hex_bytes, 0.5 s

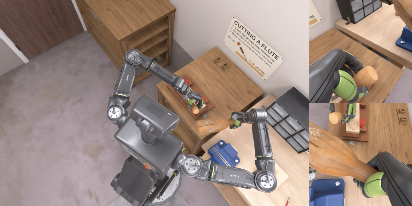R 411 1213 404, -13 90 -41, -14 39 91, 0, tips 14 46 120, 21 46 124, 4 44 123, -12 47 122, -27 47 108. L 228 1293 554, 6 90 -43, -99 -1 -15, 32, tips 10 -20 124, 21 -67 126, 5 -67 125, -12 -66 121, -27 -62 109. Base. Camera 2278, -2 91 42, 100 2 0

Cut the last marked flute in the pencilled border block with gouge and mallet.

800800800800800800FFF80080080080080080080080080080080080080080080080281E7EC800800800D2D800800800800800800800800800800800800800800800800800800
